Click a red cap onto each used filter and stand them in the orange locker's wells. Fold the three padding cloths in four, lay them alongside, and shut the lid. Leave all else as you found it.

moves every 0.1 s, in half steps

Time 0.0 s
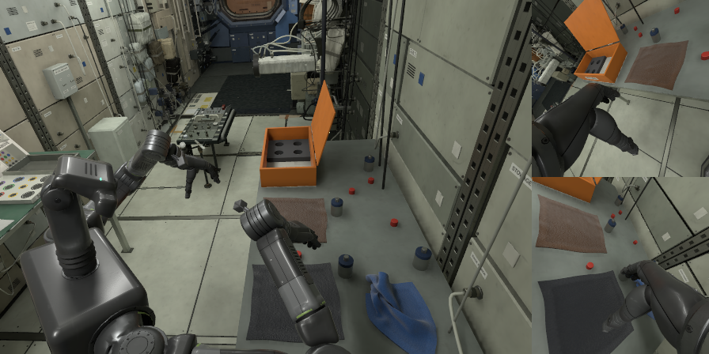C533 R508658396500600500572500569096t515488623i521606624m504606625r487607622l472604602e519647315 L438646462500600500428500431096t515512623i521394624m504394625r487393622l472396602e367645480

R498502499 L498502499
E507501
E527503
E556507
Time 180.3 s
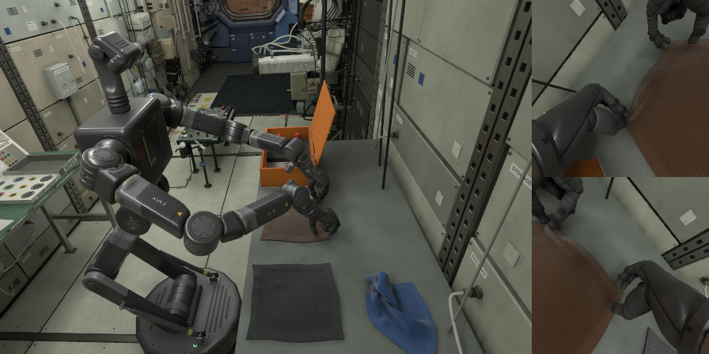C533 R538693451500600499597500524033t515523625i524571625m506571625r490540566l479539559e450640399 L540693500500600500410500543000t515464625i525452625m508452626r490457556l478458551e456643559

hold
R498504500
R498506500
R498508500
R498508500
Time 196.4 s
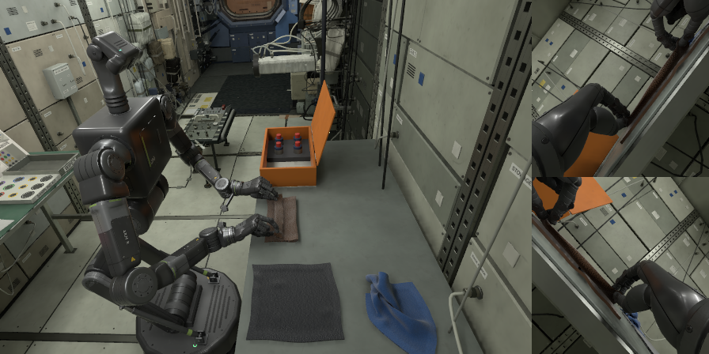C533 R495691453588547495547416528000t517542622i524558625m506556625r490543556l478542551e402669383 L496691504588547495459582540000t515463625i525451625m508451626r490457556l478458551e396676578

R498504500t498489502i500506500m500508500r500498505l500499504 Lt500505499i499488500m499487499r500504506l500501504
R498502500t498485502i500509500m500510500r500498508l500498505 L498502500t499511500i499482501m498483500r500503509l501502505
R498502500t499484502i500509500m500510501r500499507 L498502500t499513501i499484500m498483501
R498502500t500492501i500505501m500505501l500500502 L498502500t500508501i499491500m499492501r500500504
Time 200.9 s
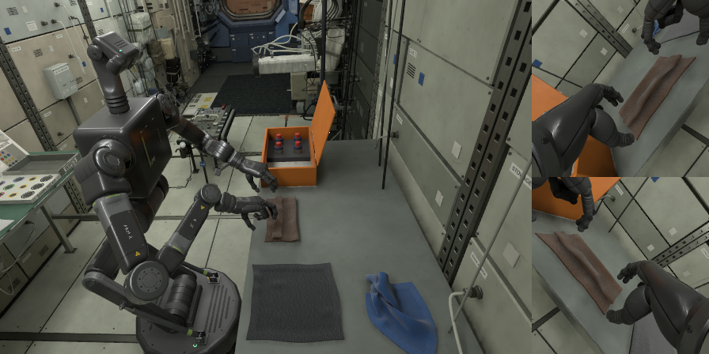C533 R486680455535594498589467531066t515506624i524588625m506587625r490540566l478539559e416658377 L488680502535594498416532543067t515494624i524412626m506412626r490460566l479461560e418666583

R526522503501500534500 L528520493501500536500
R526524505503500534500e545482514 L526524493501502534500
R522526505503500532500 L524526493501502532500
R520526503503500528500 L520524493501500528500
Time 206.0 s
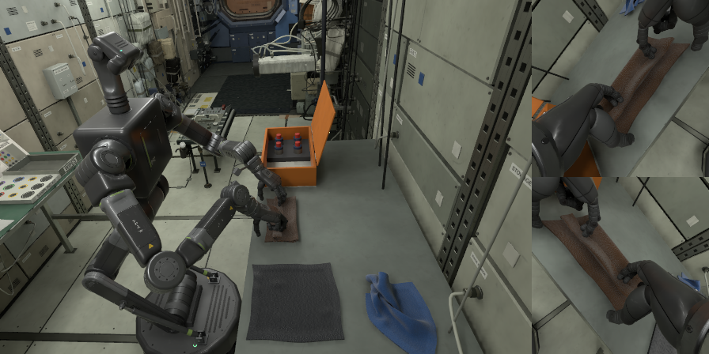C533 R491693456500600500595500531066t515506624i524588625m506587625r490540566l478539559e426656382 L492692500500600500410500544067t515494624i524412626m506412626r490460566l479461560e429665575

R498506500
R496506500 L498506500
R494506500 L494506500
R490506500 L490506502
R488506500 L488508502i500501499
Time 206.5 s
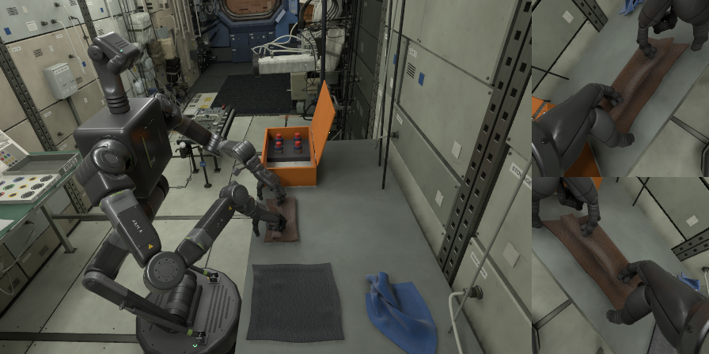C533 R490692456500600500595500531066t515506624i524588625m506588625r490540566l478539559e425656382 L491692500500600500410500544067t515494624i524412626m506412626r490460566l479461560e429665575

R486506501 L486508503
R484508501 L486508501
R484508501 L484506501
R484506503 L484506501i499500501
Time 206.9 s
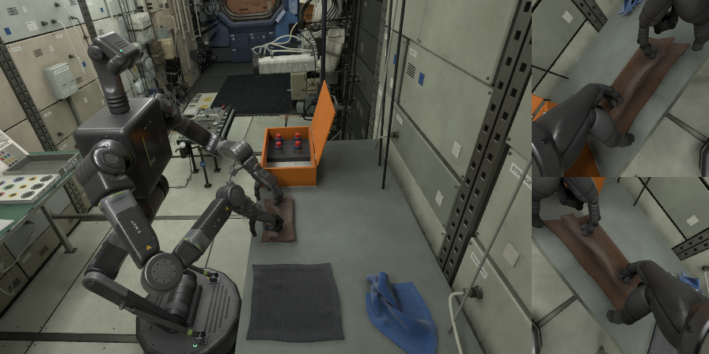C533 R487693457500600500595500531067t515506624i524588625m506588625r490540566l478539559e424657381 L489692500500600500410500544067t515494624i524413625m506412626r490460566l479461560e427665576

R486506503 L484506501i500499501
R486508501 L486508501
R486508501 L486508501
R486506501 L488508500m500501499
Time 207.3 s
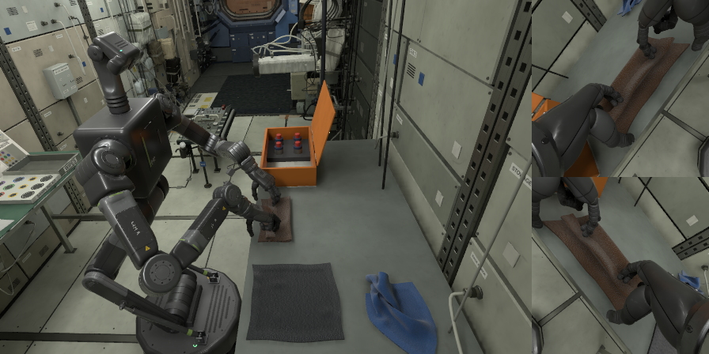C533 R484693457500600500595500531067t515506624i524588625m506588625r490540566l478539559e423657381 L486692501500600500410500544067t515494624i524412626m506412626r490460566l479461560e426666577

R490506500 L490506500
R492508500 L492506500
Li500501500
Lm501500500
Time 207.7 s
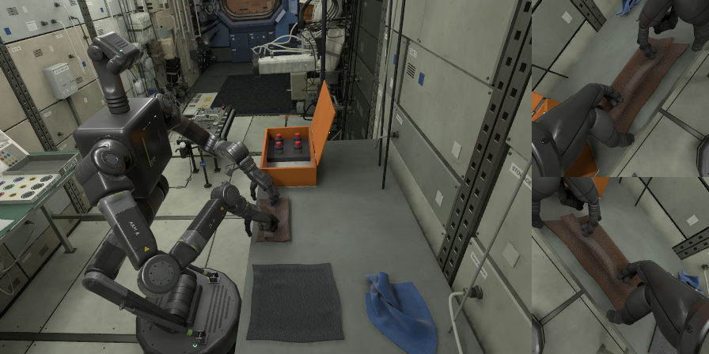C533 R483693457500600500595500531067t515506624i524588625m506588625r490540566l478539559e422658380 L485692501500600500410500544067t515494624i524413626m507413625r490460566l479461560e425666577

R500506500
Lm500500501
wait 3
R500494500t500504500i500496500m500497500 L500496500t500497500i500503500m500503500
R504482500t500510500i500490500m500491500 L502484502500498500500t500491500i500509500m500509500
R520478495t500512500i500487500m500488500 L518478503t500488500i500512500m500512500
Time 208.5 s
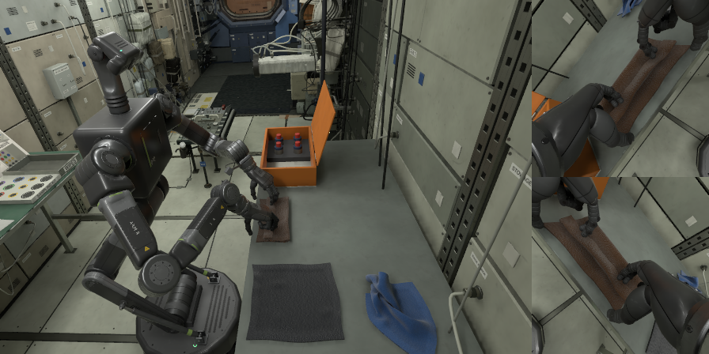C533 R484690457500600500595500531059t515510624i524583625m506584625r490540566l478539559e423657380 L485690501500600500410500543060t515491624i524416626m506416626r490460566l479461560e426666577

R536484491t500511500i500488500m500488500 L536484505500496500500t500489500i500512500m500512500
R551494486500502500500t500503500i500499500m500499500 L550494504500494500500t500491500i500505500m500506500
R557500486500504500500t501509498i499496499m500497499r500500498l501500498 L554500506500494500500t500497500i500504500m500504500
R559504486t500501500i500498500m500498500r500500501l501500500 L556504506500494498500t500497500
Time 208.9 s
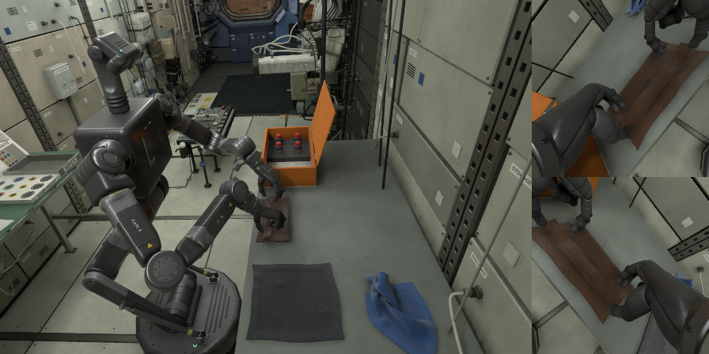C533 R492687454500600500595500530040t515520624i524575625m506576625r490540566l479539559e427655382 L494687502499600500408499540038t515480624i524427626m506427626r490460566l479461560e431664575

R558504488502502500500t500502500i500497500m500497500r501500500 L556504508500494498500t501497499i500504499m500503499l500500499
R548504488502502500500t500509499i500494499m500494499r500501498l500500499 L546506506500494498500t500499500i500501500m500500499
R536504491500502500500t500501500i500499500m500499500r500501500l500500501 L534504505i500499500m500499500
R518504495t500507499i500496500m500496500r500500499l500500499 L518504501500498500500
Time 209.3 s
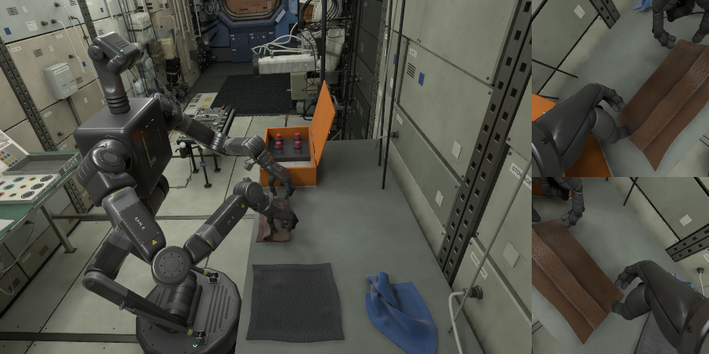C533 R502688452499600500596501529028t515527623i523569624m506570624r490541564l479539558e431653384 L503688503500600500407500537035t515478624i524429625m506428625r490460566l479461559e435662572

Rt500495501i500503501m500502501r500500502l500500501 Ll500500501
R498500500
Rr500500501
hold
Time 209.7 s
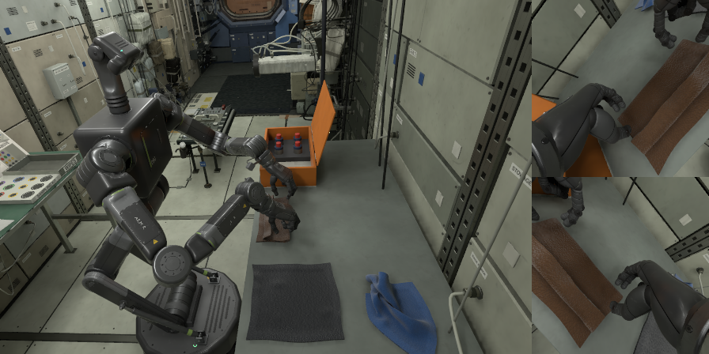C533 R503688452500600500596500529034t515522624i523572625m506572625r490541566l479539559e431653384 L504687503500600500407500537036t515479624i524428625m506428625r490460566l479461560e435662571

hold
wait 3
R500498500 L498498500
R500496500
hold
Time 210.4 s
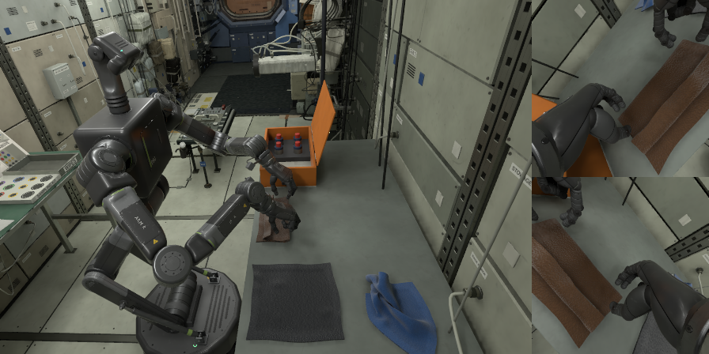C533 R503687452500600500596500529035t515522624i523572625m506572625r490541566l479539559e431653384 L504687503500600500407500537036t515479624i524428625m506428625r490460566l479461560e435662571

L498500500
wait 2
R498504502 L498504498500502500500
R496506506500498500500 L498506496500504500500
R496512510500496500500 L498510492500508498500
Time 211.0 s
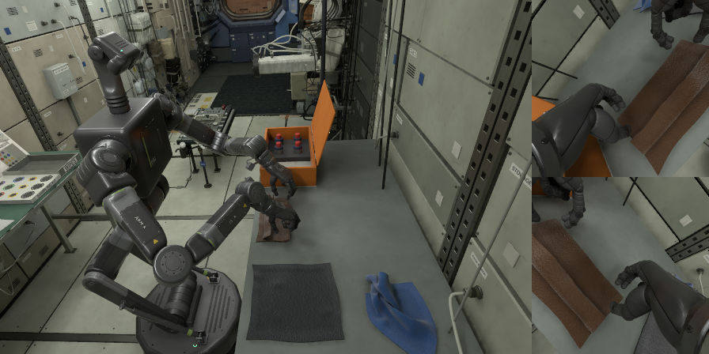C533 R503688453499600500596500529035t515522624i523572625m506572625r490541566l479539559e431653384 L504688502500600500408500538036t515479624i524428625m506428625r490460566l479461560e435662571

R496514512500494498500 L498512490500510498500
R496516512500492498500 L496516488498512500500
R495514514500492500500 L496516488498512500500
R490512512500492500500e502496498 L490514490500510500500
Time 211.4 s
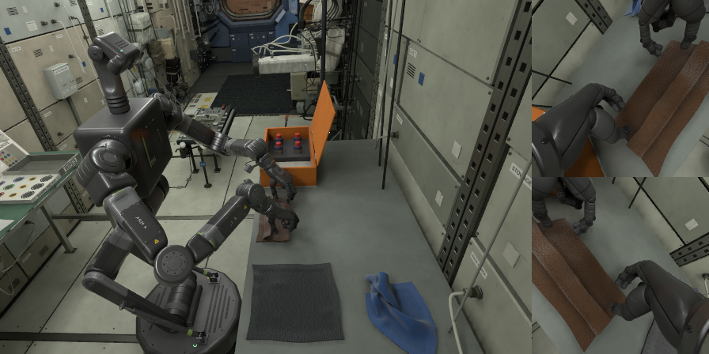C533 R503690455500600500594500534035t515522624i523572625m506572625r490541566l479539559e431654385 L504690500500600500411500545036t515479624i524428625m506428625r490460566l479461560e435662571

R484510511 L484510493500508500500
R480506505 L478504497
R476504503 L478502501
R476500501 L476502501
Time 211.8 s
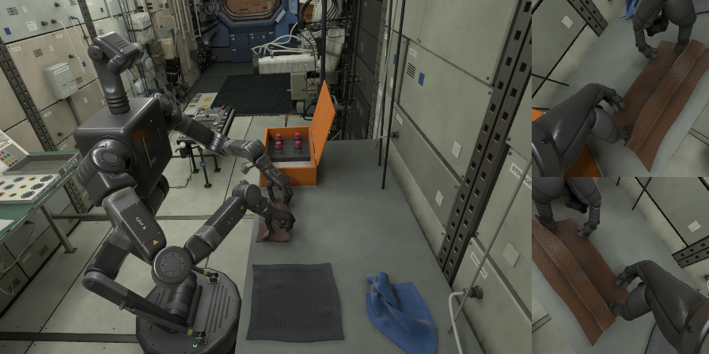C533 R499691456500600500593500536035t515522624i523572625m506572625r490541566l479539559e430654384 L500691499500600500412500548036t515479624i524428625m506428625r490460566l479461560e433663572

R476502501500498500500 L476502501
R476502501 L476502501
R476502501 L478502503
R476500503 L478502503
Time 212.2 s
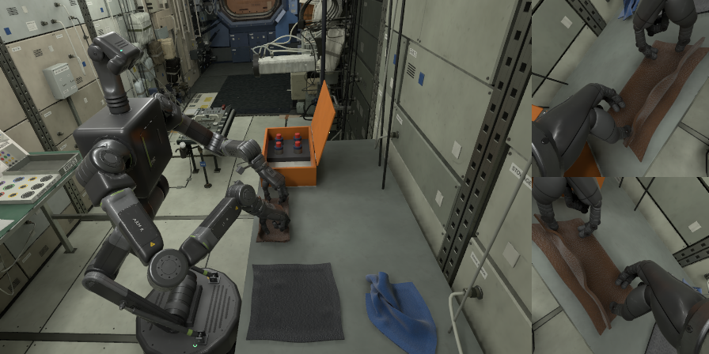C533 R495691456500600500593500536035t515522624i523572625m506572625r490541566l479539559e428655383 L496691499500600500412500548036t515478624i524428625m506428625r490460566l479461560e431664574

R476502503 L478502503
R476504503 L478502501
R476508501 L476506501
R478504501 L476506501
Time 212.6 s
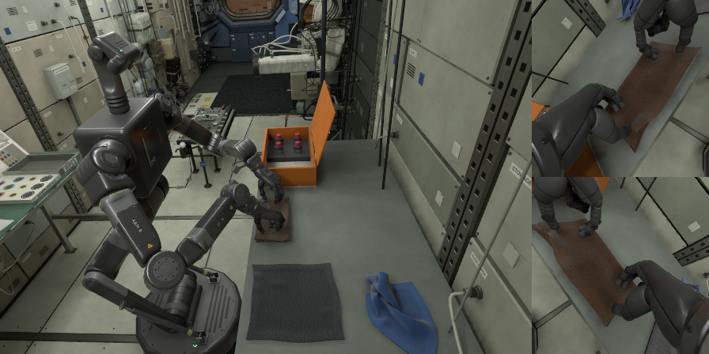C533 R490691457500600500593500536035t515522624i523572625m506572625r490541566l479539559e426655381 L491690500500600500412500548036t515478624i524428625m506428625r490460566l479461560e429665575

R478502501 L478504503
R480498501 L482498503
R484494501 L488490502
R490488500 L492486500
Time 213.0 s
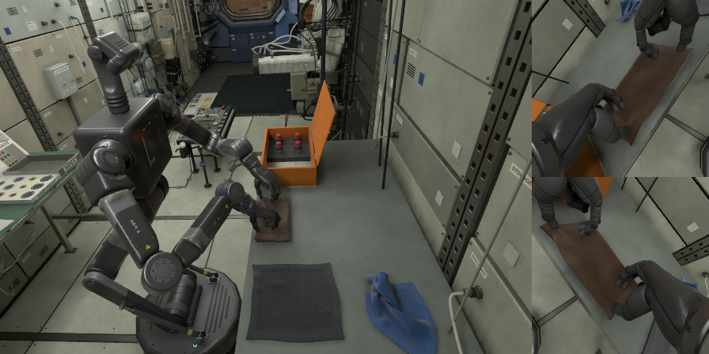C533 R487689457500600500593500536035t515522624i523572625m506572625r490541566l479539559e425656380 L488688500500600500412500548036t515478624i524428625m506428625r490460566l479461560e428665576

R494484500 L494484500
R496484498 L494486500
R496484498 L494486502e510490506
R494486500 L496486502
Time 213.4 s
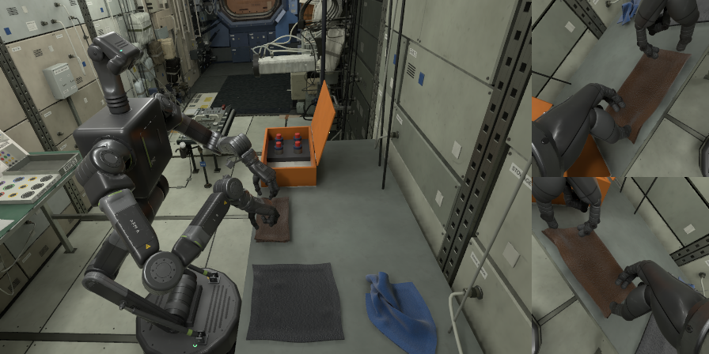C533 R486684456500600500593500536035t515522624i523572625m506572625r490541566l479539559e426654380 L487684500500600500412500548036t515478624i524428625m506428625r490460566l479461560e429664577

R494488500 L496488502
R496492500 L496492500
R498496500 L496496500
R498500500
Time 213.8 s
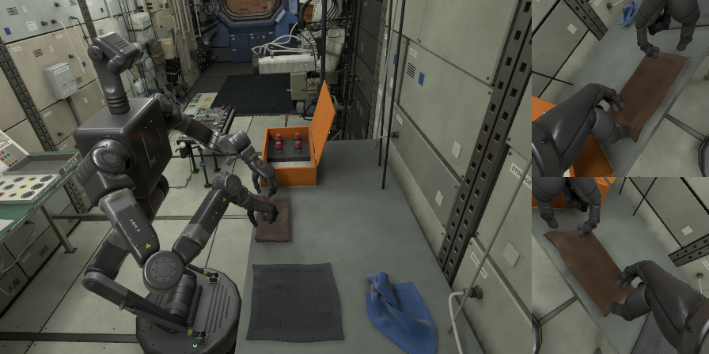C533 R485682456500600500593500536035t515522624i523572625m506572625r490541566l479539559e426653380 L487682500500600500412500548036t515478624i524428625m506428625r490460566l479461560e431662577

hold
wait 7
R498510500 L500510500
R498512500
hold
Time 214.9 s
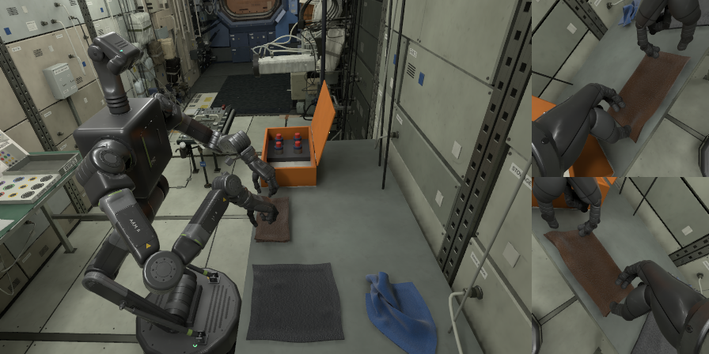C533 R485682456500600500593500536035t515522624i523572625m506572625r490541566l479539559e426654379 L487682500500600500412500548036t515478624i524428625m506428625r490460566l479461560e430663577

hold
hold
Rt500496500i500504500m500503500 L498496508500502500500
Rt500494500i500506500m500506500 L497482518500504500500
L497464528500506500500
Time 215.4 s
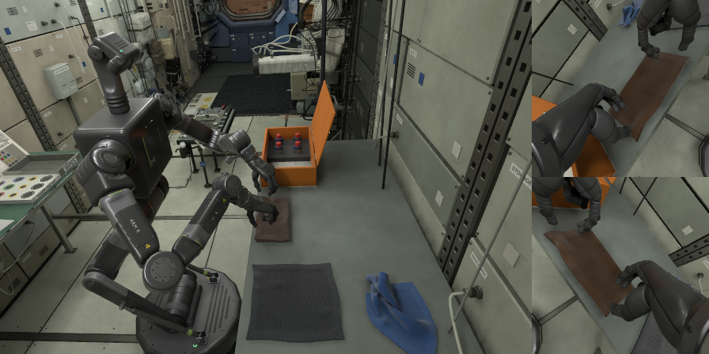C533 R485682456500600500593500536041t515519624i523575625m506575625r490541566l479539559e426654379 L487680502500600500413500549036t515478624i524428625m506428625r490460566l479461560e431662578

R500506502 L497452536500506500500
R500502502500496500500 L498442544500508500500
R502500504500488500500t500499500 L496438550500510500500
R504496506500480500500 L496440558500512500500
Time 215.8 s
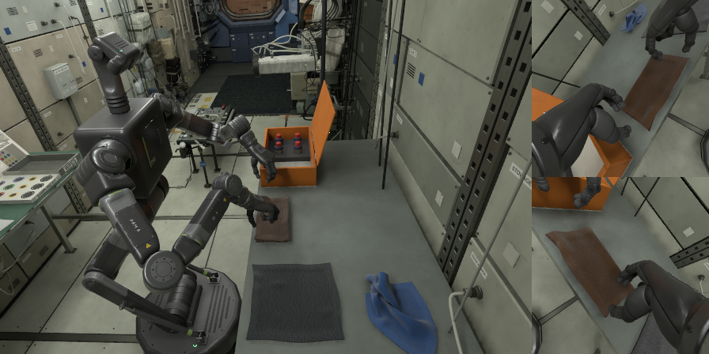C533 R486682457500600500592500540046t515516624i523578625m506578625r490541566l479539559e427653379 L487668510500600500415501553036t515478624i524428625m506428625r490460566l479461560e432655585

R506492508500474500500 L497446564500512500500
R506490508500470500500 L499452572500512500500
R506488510500466500500 L497458576500512500500
R509490514500464500500 L497460576500514502500
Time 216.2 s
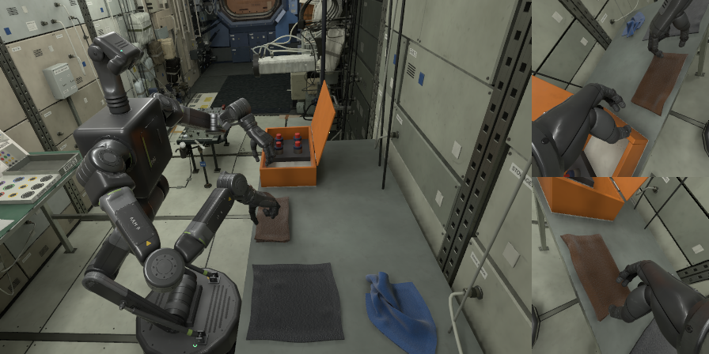C533 R487679459500600500582500557047t515516624i523578625m506578625r490541566l479539559e429650378 L486657524501600500420501560036t515478624i524428625m506428625r490460566l479461560e428647596

R511496520500462500500 L497462576500514502500
R511502522502462500500e522482507 L499464572500512500500
R509506522502464500500 L496470562500510500500
R509508524500464500500 L496478550500508500500
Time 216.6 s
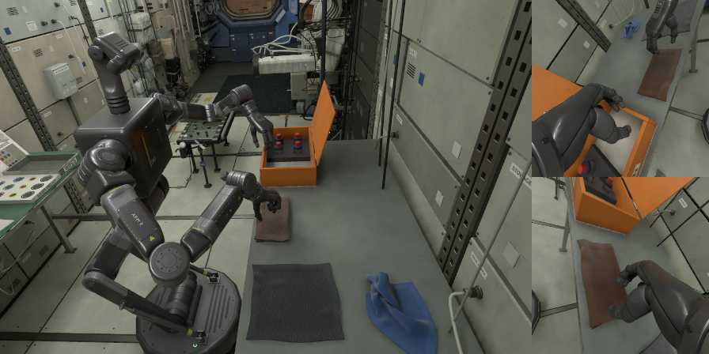C533 R489677463500600500565500576047t515516624i523578625m506578625r490541566l479539559e433646379 L486649538501600499426501567036t515478624i524428625m506428625r490460566l479461560e422639605

R507510526500464500500 L497486536500506500500
R509514528500464500500 L499496520
R509516530502464500500
R511518530502462500500
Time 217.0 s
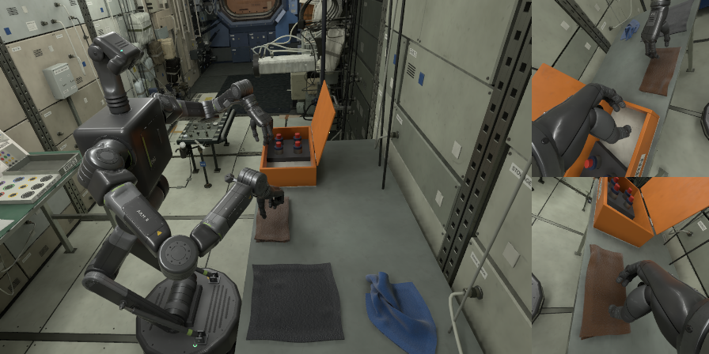C533 R491679468500600500544500590047t515516624i523578625m506578625r490541566l479539559e438645384 L486646543501600499428501569036t515478624i524428625m506428625r490460566l479461560e420636607

R511518530502462500500
R509518526500464500500
R507516524500466498500
R507520524500468498500
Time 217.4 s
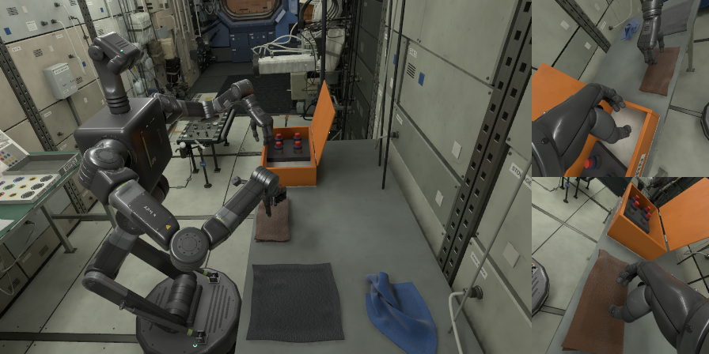C533 R494681474500600500520500598047t515516624i523578625m506578625r490541566l479539559e443645391 L486646543501600499428501569036t515478624i524428625m506428625r490460566l479461560e420636607

R507528524500474500500
R505534516500482500500
R502534506500488500500
R498524500
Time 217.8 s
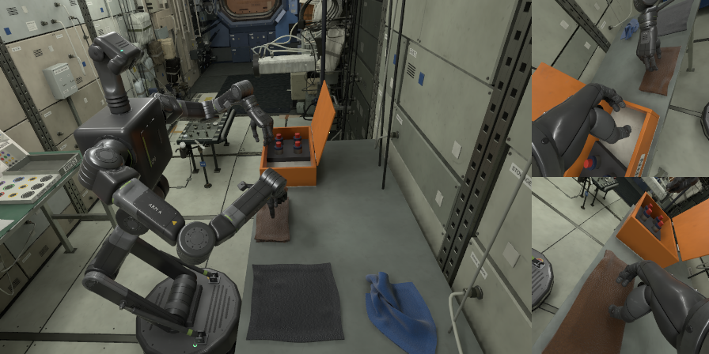C533 R495687478500600500506500600047t515516624i523578625m506578625r490541566l479539559e445647396 L486647543501600499428501569036t515478624i524428625m506428625r490460566l479461560e420637607

hold
R498502498
L498500498
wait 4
R498498496 L498498496
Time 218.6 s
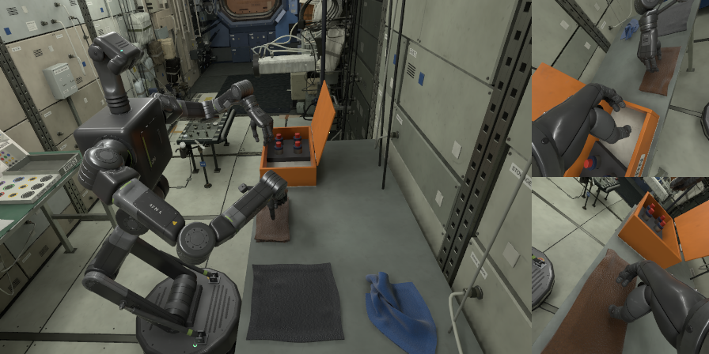C533 R495688478500600500506500600047t515516624i523578625m506578625r490541566l479539559e445647397 L486647543501600499428501569036t515478624i524428625m506428625r490460566l479461560e420636607

R498496496 L496496496
hold
hold
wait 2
R498504498
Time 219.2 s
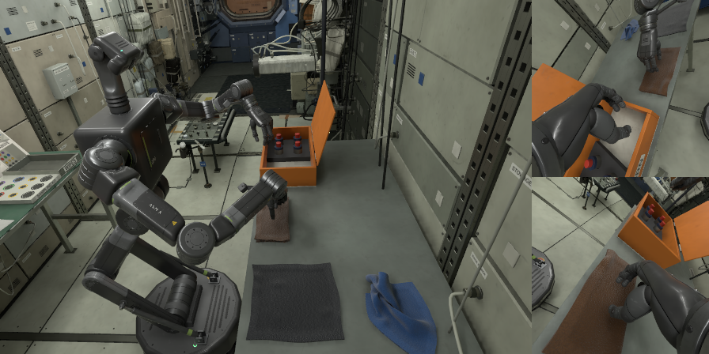C533 R495688477500600500506500600047t515516624i523578625m506578625r490541566l479539559e445647396 L486646543501600499428501569036t515478624i524428625m506428625r490460566l479461560e420636607

hold
R498508498500498500500
R498510498
R498512498
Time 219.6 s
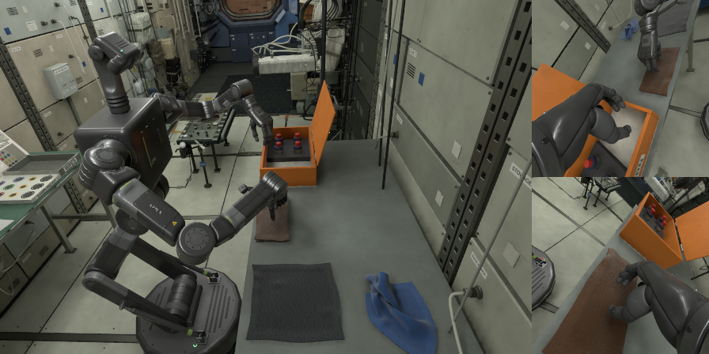C533 R495689477500600500505500600047t515516624i523578625m506578625r490541566l479539559e445647397 L486646543501600499428501569036t515478624i524428625m506428625r490460566l479461560e420636607

R498512498
R498512498
R496512500502500498500
R498512500
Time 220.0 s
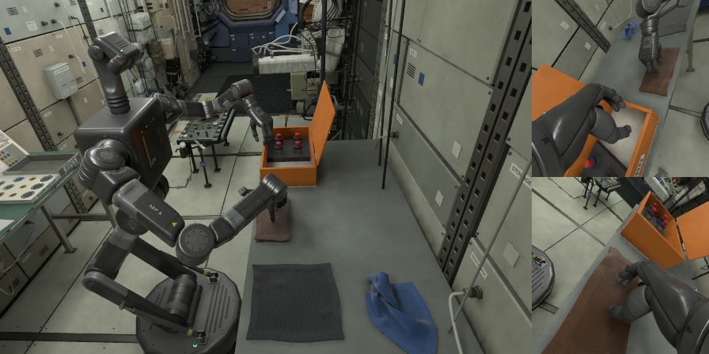C533 R494691477500600500505500600047t515516624i523578625m506578625r490541566l479539559e444648397 L486646543501600499428501569036t515478624i524428625m506428625r490460566l479461560e420636607

R498512498
R498512498
R498514498500498500500
R498514498
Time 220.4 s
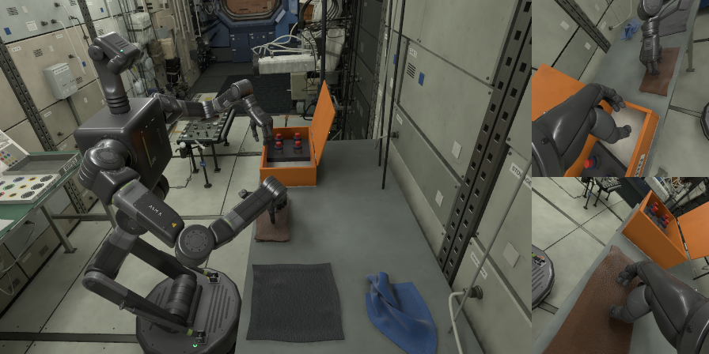C533 R495693477500600500504500600047t515516624i523578625m506578625r490541566l479539559e443649397 L486646543501600499428501569036t515478624i524428625m506428625r490460566l479461560e420636607

R498512498
R498512498
R498502498
R498500498
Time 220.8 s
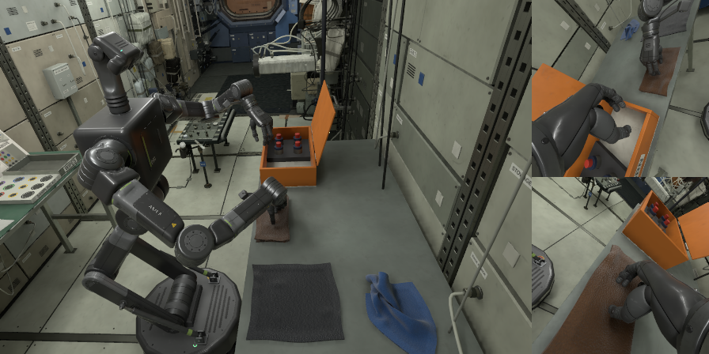C533 R494694477500600500504500600047t515516624i523577625m506578625r490541566l479539559e443650397 L486646543501600499428501569036t515478624i524428625m506428625r490460566l479461560e420636607

hold
hold
Ri501500500
hold
hold
Ri500501500m500500501
R498504498
hold
R498506498
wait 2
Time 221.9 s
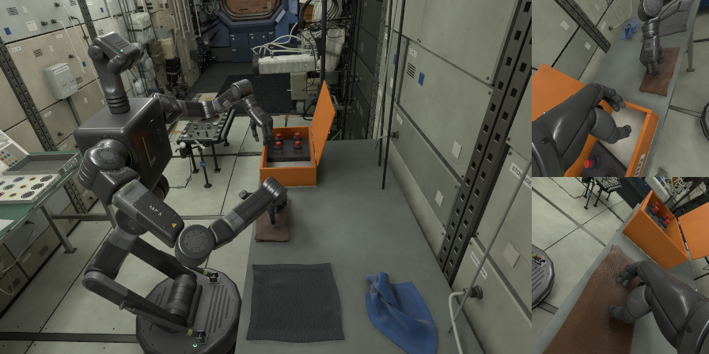C533 R494694477500600500504500600047t515516624i524578625m506578626r490541566l479539559e443650397 L486646543501600499428501569036t515478624i524428625m506428625r490460566l479461560e420636607

hold
Rt500504500i500496500m500495499
Rt500505500i500495500
R498506498i500495500m500494500
Rt500504500i500495500m500495500
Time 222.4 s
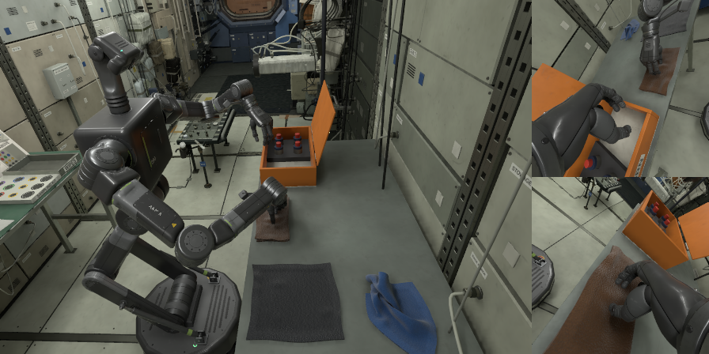C533 R494694477500600500504500600039t515519624i524573625m506572625r490541566l479539559e443650397 L486646543501600499428501569036t515478624i524428625m506428625r490460566l479461560e420636607

Rt500504500i500495500m500496500
Rt500504500i500495500m500495500
Rt500505500i500495500m500495500
Rt500505500i500495500m500495500
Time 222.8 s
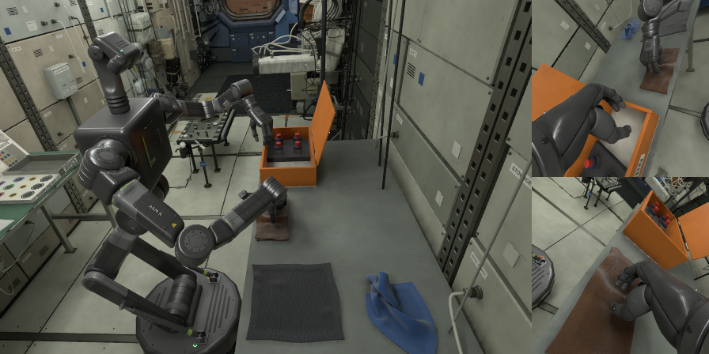C533 R494694478500600500504500600030t515522625i524568625m506567625r490541566l479539559e443650397 L486646543501600499428501569036t515478624i524428625m506428625r490460566l479461560e420636607

Rt500505500i500495500m500495500
Rt500505500i500495500m500495500
Rt500506500i500494500m500495500
Rt500506500i500494500m500495500
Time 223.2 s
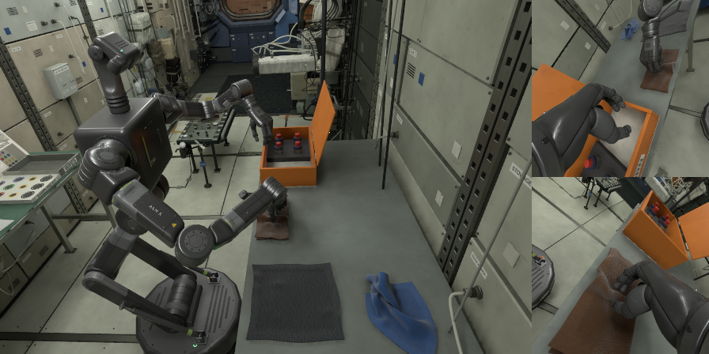C533 R494694478500600500504500600019t515527625i524562626m506562625r490541566l479539559e443650397 L486646543501600499428501569036t515478624i524428625m506428625r490460566l479461560e420636607

Rt500506500i500494500m500495500
Rt500506500i500494500m500495500
Rt500507500i500493500m500494500
Rt500508499i500493499m500494499
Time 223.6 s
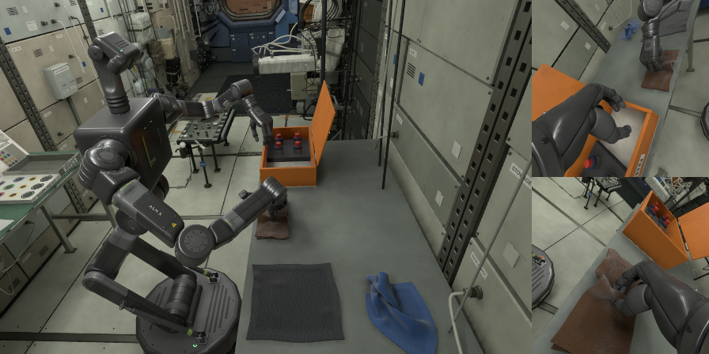C533 R494694478500600500504500600011t515530626i524556626m507557626r490541566l479539559e443650397 L486646543501600499428501569036t515478624i524428625m506428625r490460566l479461560e420636607

Rt500504499i499492499m500493499
Ri499492498m500493499
Rt500506499i499495499m499498499
Rt501512497i499496498m499496497r500500499
Rt501517496i498495498m499495497r500500497l500500497
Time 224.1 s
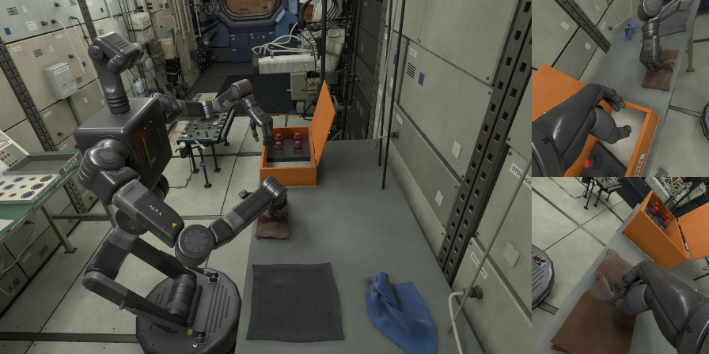C533 R494694478500600500504500600008t514530626i524551626m506555626r490541566l479539559e443649397 L486646543501600499428501569036t515478624i524428625m506428625r490460566l479461560e420636607

Rt502518495i498494497m499493497l501500497
Rr500500497
Rt502521493i497491496m499492496r500500497l501501498
Rt503528490i496488495m500490495l500500498
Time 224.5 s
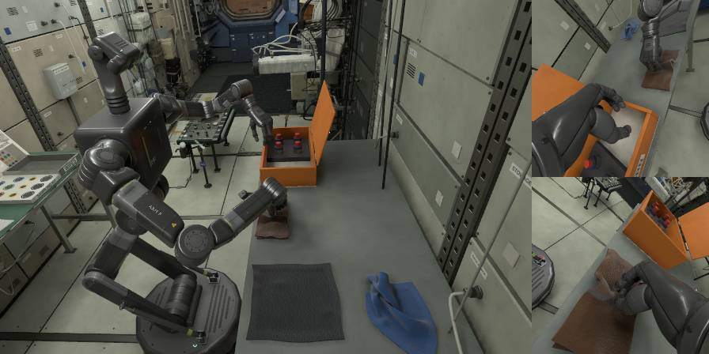C533 R494694477500600500504500600005t514533625i524552626m506553625r490541562l479540556e443649397 L486646543501600499428501569036t515478624i524428625m506428625r490460566l479461560e420636607

R500506498r500500497l500500498
Rt503527490i497487495m499490495r500500497l500500498
R498504498l500501498
Rt503527490m498489495r500501497l500501498
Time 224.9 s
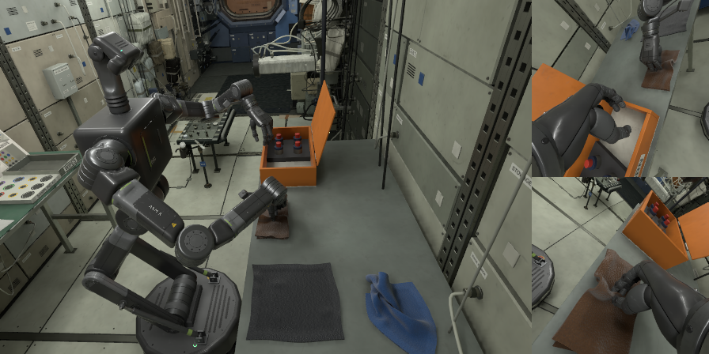C533 R494694477500600500504500600004t514534625i525551626m505553625r490540559l479540553e443649397 L486646543501600499428501569036t515478624i524428625m506428625r490460566l479461560e420636607

Rl500501498
hold
Rr499501499l500501499
hold
Rr499501499
Rr500501499
hold
R498502498
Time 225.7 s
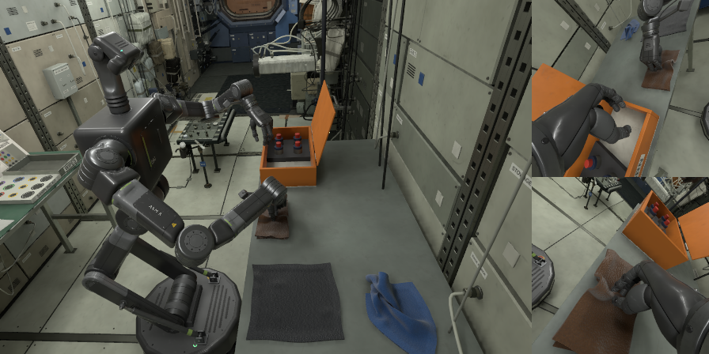C533 R494694477500600500504500600003t514534625i525551626m504552625r490543556l478542551e443649397 L486646543501600499428501569036t515478624i524428625m506428625r490460566l479461560e420636607

R500500498r500501500
R500498498
R500492498t503527489
R498484498
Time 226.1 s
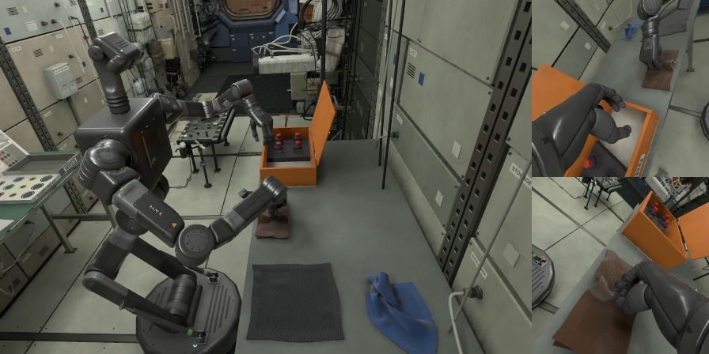C533 R494692477500600500504500600003t514534625i525551626m504552625r490543556l478542551e443649397 L486646543501600499428501569036t515478624i524428625m506428625r490460566l479461560e420636607

R498476498
R498474498
R498472498
R498472498
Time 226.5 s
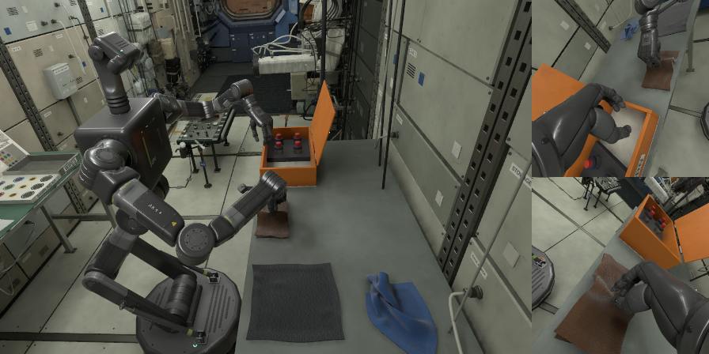C533 R494687477500600500504500600003t514534625i525552626m504552625r490543556l478542551e444647396 L486646543501600499428501569036t515478624i524428625m506428625r490460566l479461560e420636607

R500474498
R498478498
R498482498
R498486498
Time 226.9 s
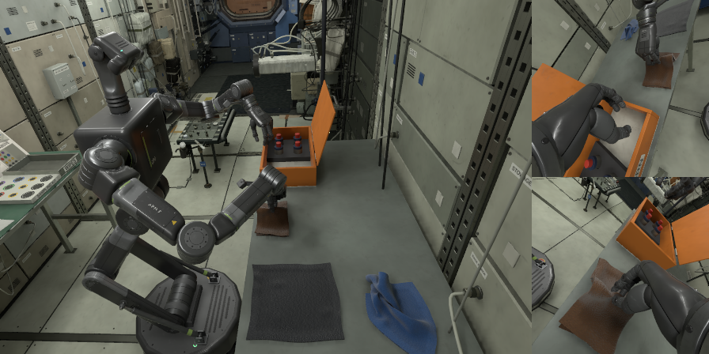C533 R494682477500600500504500600003t514534625i525552626m504552625r490543556l478542551e445645396 L486646543501600499428501569036t515478624i524428625m506428625r490460566l479461560e420636607

R500492498
hold
hold
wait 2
R498494498
